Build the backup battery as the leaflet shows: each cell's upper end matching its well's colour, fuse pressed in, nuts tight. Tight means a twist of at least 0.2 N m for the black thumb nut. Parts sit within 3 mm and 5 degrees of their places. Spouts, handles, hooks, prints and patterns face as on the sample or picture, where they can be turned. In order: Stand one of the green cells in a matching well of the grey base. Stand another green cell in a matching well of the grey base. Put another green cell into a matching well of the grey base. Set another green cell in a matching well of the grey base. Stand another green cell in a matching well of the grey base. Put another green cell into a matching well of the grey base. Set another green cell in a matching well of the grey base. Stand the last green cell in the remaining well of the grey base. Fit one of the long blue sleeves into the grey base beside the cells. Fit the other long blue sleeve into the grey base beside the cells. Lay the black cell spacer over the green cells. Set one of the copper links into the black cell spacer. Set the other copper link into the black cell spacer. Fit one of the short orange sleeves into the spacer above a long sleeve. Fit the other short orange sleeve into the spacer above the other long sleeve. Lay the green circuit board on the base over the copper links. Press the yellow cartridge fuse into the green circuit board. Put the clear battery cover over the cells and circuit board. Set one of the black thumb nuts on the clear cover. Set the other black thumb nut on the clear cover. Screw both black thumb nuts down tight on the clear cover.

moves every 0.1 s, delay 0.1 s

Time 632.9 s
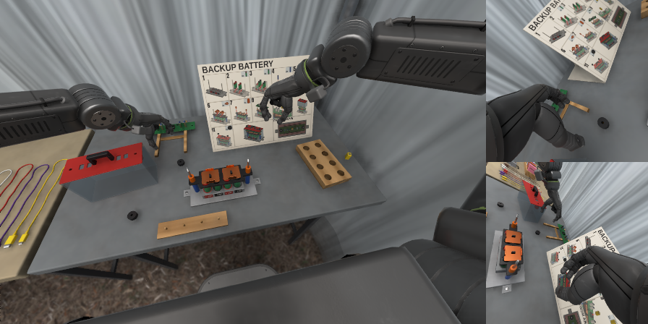C553 R523568337500600500417500556021t513523604i520556605m505557605r492534555l482533550e609523290 L437594345501600499469499405062t512497605i520422606m505423605r491466556l482467550e389528264

L483521561502478501500t500501500e534515542
L483521561502478500500e538520543
L484521561502478500500
L484521560502479501500
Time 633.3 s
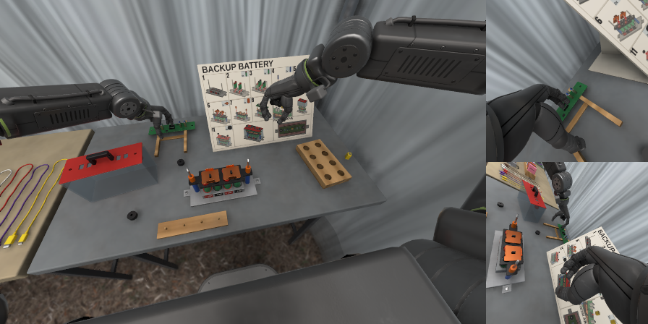C553 R523568337500600500417500556021t513523604i520556605m505557605r492534555l482533550e609523290 L431601365500600499493499400064t512499604i520422606m505422605r491466556l482467550e399533277

L485520556502480501500
L489520541501485501500
L493519525501490500500
L496513512
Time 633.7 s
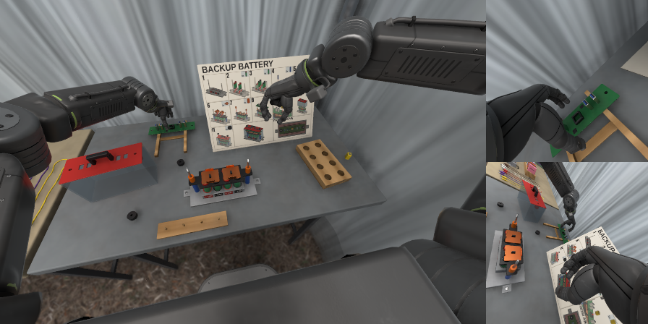C553 R523568337500600500417500556021t513523604i520556605m505557605r492534555l482533550e609523289 L426608384500600499515499401064t512499604i520422606m505422605r491466556l482467550e414544290

hold
hold
hold
hold
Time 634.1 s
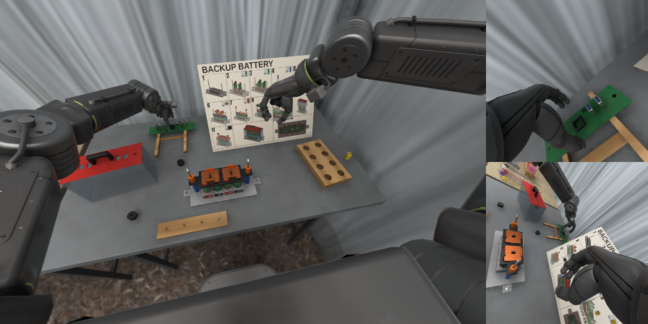C553 R523568337500600500417500556021t513523604i520556605m505557605r492534555l482533550e609523289 L425612387500600500520500402064t512499604i520422606m505422605r491466556l482467550e418548292

hold
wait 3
L500504497
L500510497501500501500
L500515497
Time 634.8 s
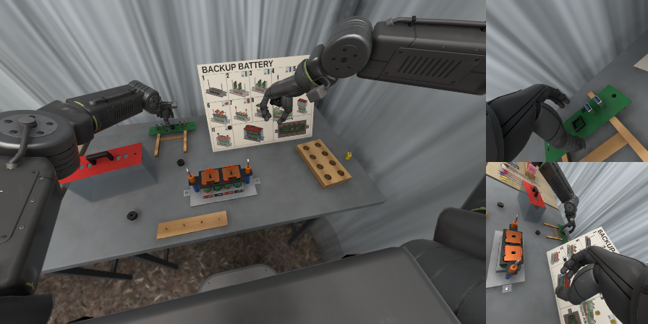C553 R523568337500600500417500556021t513523604i520556605m505557605r492534555l482533550e609523289 L425612387500600500520500402064t512499604i520422606m505422605r491466556l482467550e418548292

L500516497
L500515498
L499512498
L499508498
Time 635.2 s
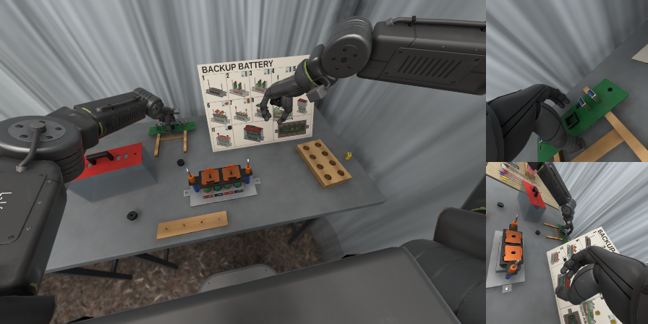C553 R523568337500600500417500556021t513523604i520556605m505557605r492534555l482533550e609523289 L425618387500600500520501402064t512499604i520422606m505422605r491466556l482467550e419551292

hold
hold
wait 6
Lt500494500i500504500m500505500
hold
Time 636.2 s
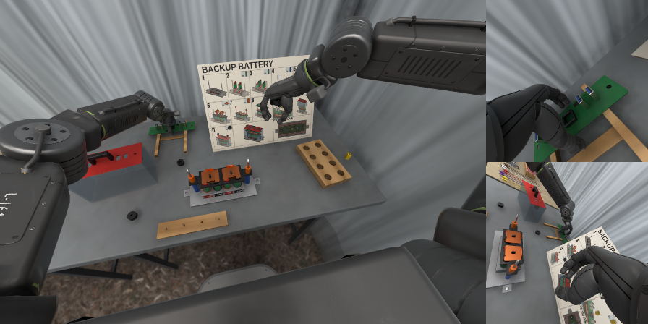C553 R523568337500600500417500556021t513523604i520556605m505557605r492534555l482533550e609523289 L425619387499600501520501402064t512499604i520422606m505422605r491466556l482467550e419552292

Lt500494500m500505500
L500499498t500495500i500504500m500505500
Lt500495500i500504500m500505500
Lt500495500i500504500m500505500
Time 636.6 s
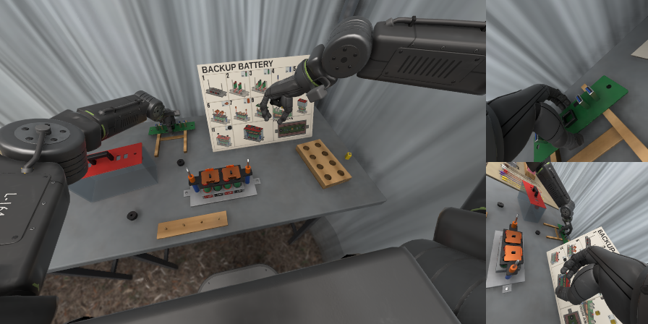C553 R523568337500600500417500556021t513523604i520556605m505557605r492534555l482533550e609523289 L425619387499600501520501402052t513492604i520427606m505428605r491466556l482467550e419552292

Lt500501500i500504500m501500500
Lt500501500i500504500
Lt500499500i500500499m500501500
Lt501491499i500501499m499504499r500500499l501500499
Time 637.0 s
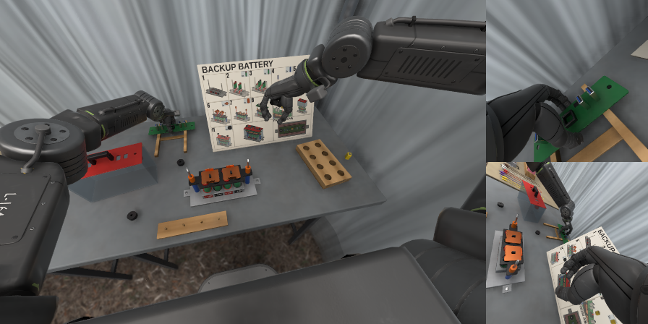C553 R523568337500600500417500556021t513523604i520556605m505557605r492534555l482533550e609523289 L425619387499600501520501402049t512492604i520431606m506430606r491466556l482467550e419552292

Lt501485499i499504500m499507499r500500497l501500498
Lt501483498i499507500m500508498
L500495498t500485498l501500498
L500488498t500485498i500509499m500510498r500500498l501500498
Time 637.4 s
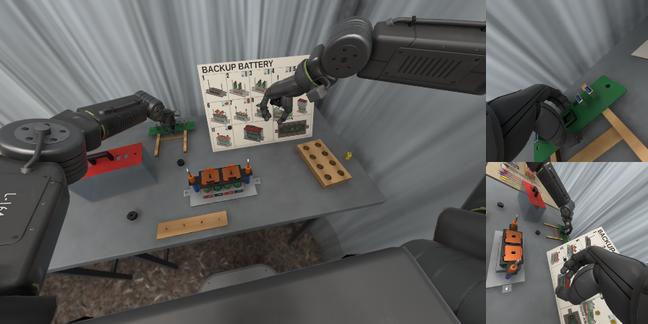C553 R523568337500600500417500556021t513523604i520556605m505557605r492534555l482533550e609523289 L425619387499600501520501402045t513489604i520431605m505431605r491466554l482467549e419552292

L503477495r500500498e494482499
L507465489r500500498l500500498e489468495
L513454483
L516446478t501484498i499507500r500500498l500500498
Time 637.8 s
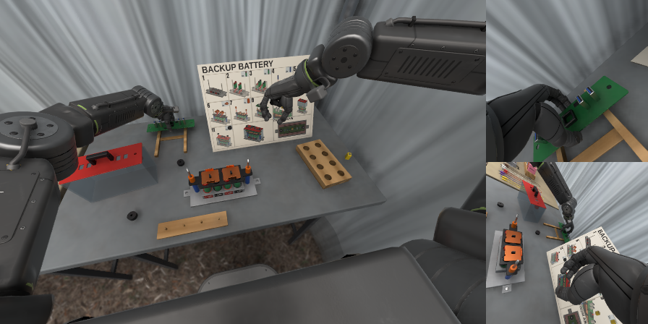C553 R523568337500600500417500556021t513523604i520556605m505557605r492534555l482533550e609523289 L426614386499600501520501402045t512489604i520432605m505432605r492466552l483467547e417547291

L519443474
L521442471
L522449464m500508498r500499498l500499499e485459479
L523461455e484462476
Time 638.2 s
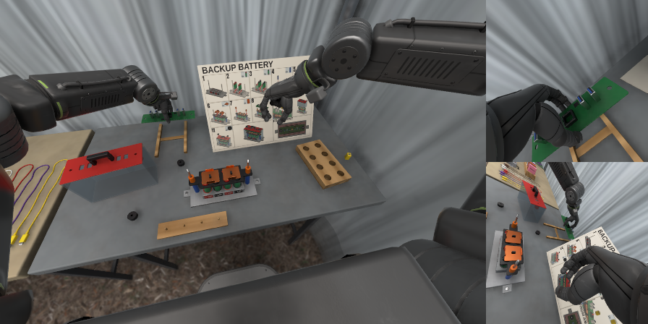C553 R523568337499600500417500556021t513523604i520556605m505557605r492534555l482533550e609524290 L432596379499600501520501402045t512489604i520431606m505432605r492467550l482467545e411532286

L524475446e482468474
L525487440e479480475
L528494438e479491478
L531497439r500499499l500499499e484493482
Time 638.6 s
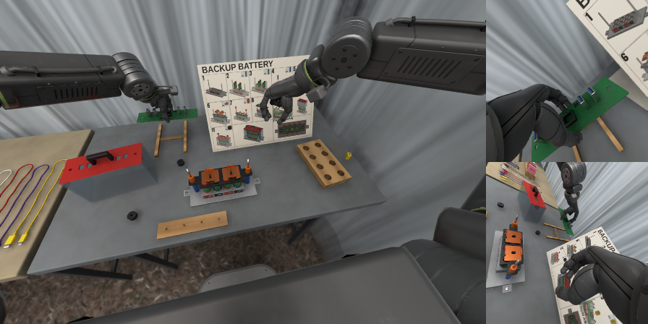C553 R523568337499600500417500556021t513523604i520556605m505557605r492534555l482533550e609523290 L440586363499600501520502402045t512489604i520431606m505432605r492466548l482466544e404521278

L535498441e492492488
L539498444e499489493
L543499447e508488500
L546498450e515488506
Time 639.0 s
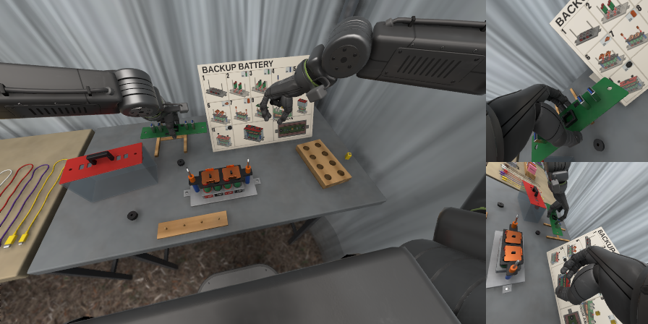C553 R523568337500600500417500556021t513523604i520556605m505557605r492534555l482533550e609523290 L451585343499600502520502402045t512489604i520431606m505432605r492465548l482465543e401517272

L549498453e525482510
L552498455e532481514
L554498458e540479516
L554497462e547477515
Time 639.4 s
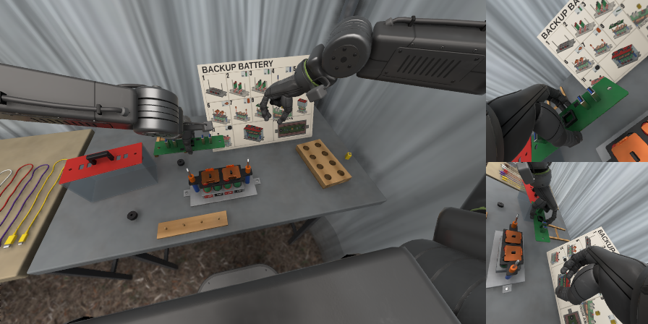C553 R523568337500600500417500556021t513523604i520556605m505557605r492534555l482533550e609523290 L467584328499600501520501402045t512489604i520431606m505432605r492465548l482465543e407512275

L547500469e549475511
L535504478e541480507
L521506486e527489505
Le513497503
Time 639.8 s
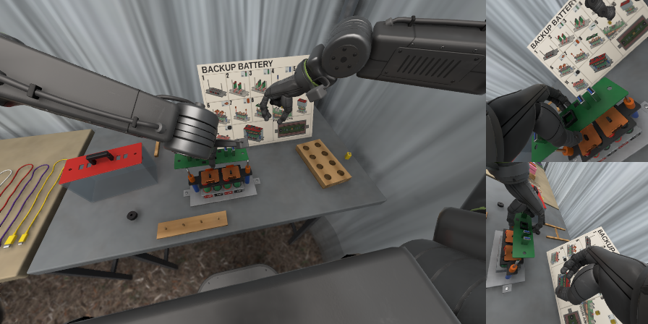C553 R523568337500600500417500556021t513523604i520556605m505557605r492534555l482533550e608523290 L483584317499600501520501402045t512489604i520431606m505432605r492465548l482465543e422504279

hold
hold
hold
hold
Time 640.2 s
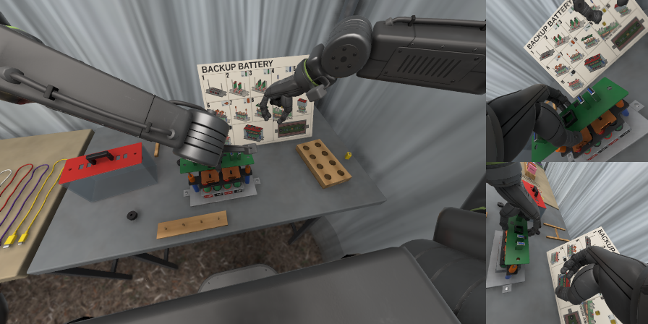C553 R523568337500600500417500556021t513523604i520556605m505557605r492534555l482533550e609523290 L485586316499600501520501402045t512489604i520431606m505432605r492465548l482465543e426503280

L500500499
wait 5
L499499499
hold
hold
L498499500500500497500
L497499500501501494500
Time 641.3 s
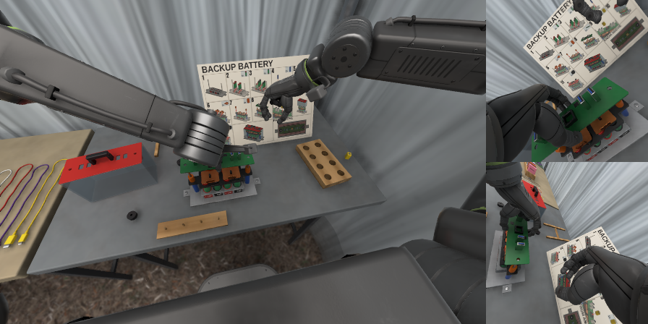C553 R523568337499600500417500556021t513523604i520556605m505557605r492534555l482533550e609523290 L485586316500600501520501402045t512489604i520431606m505432605r492465548l482465543e426503280

L497499500
hold
L499499499500500498500
hold
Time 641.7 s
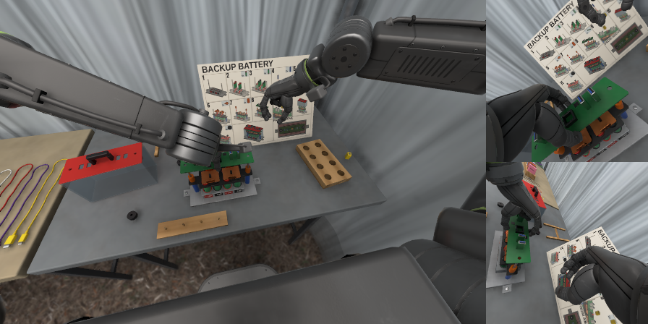C553 R523568337500600500417500556021t513523604i520556605m505557605r492534555l482533550e609523290 L485586316505600501519500402045t512489604i520431606m505432605r492465548l482465543e423504279

hold
hold
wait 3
L499501499500500501500
L500502499
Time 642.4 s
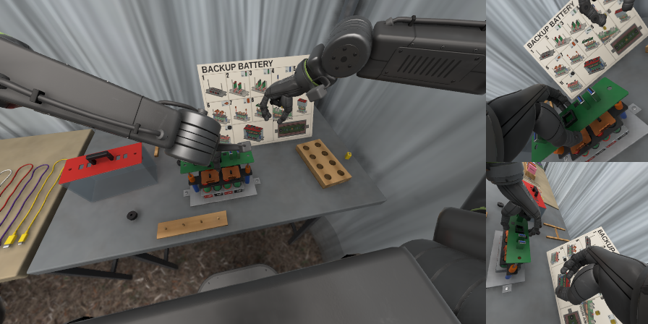C553 R523568337499600500417500556021t513523604i520556605m505557605r492534555l482533550e609523290 L485586316505600501519500402045t512489604i520431606m505432605r492465548l482465543e422504279

L500504499
L500505499
L499506499
L499507499
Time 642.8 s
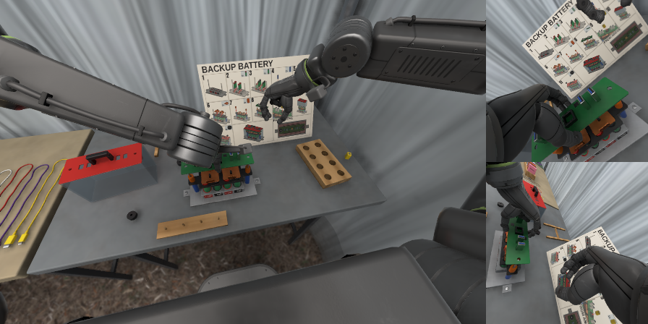C553 R523568337499600500417500556021t513523604i520556605m505557605r492534555l482533550e609523290 L485587316505600501519500402045t512489604i520431606m505432605r492465548l482465543e423505280

L499507499
L499506499
hold
hold
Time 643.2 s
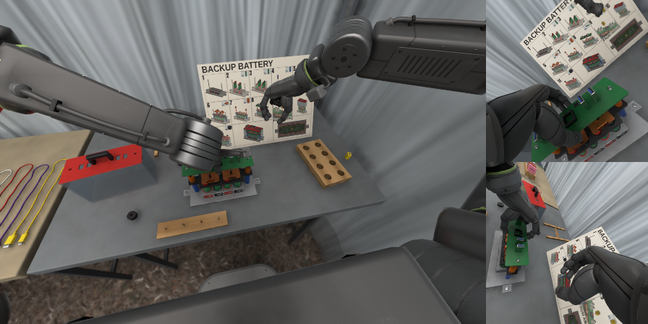C553 R523568337499600500417500556021t513523604i520556605m505557605r492534555l482533550e609523290 L485589316504600501519500402045t512489604i520431606m505432605r492465548l482465543e423506281

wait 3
L500502499
L500505499
L500510499e505504505
L499513499
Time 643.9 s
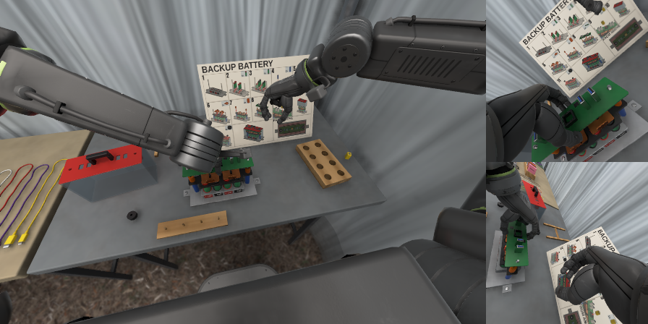C553 R523568337499600500417500556021t513523604i520556605m505557605r492534555l482533550e609523290 L485590316504600501519500402045t512489604i520431606m505432605r492465548l482465543e423507282

L499515498
L499515498
L499514499
L499511499
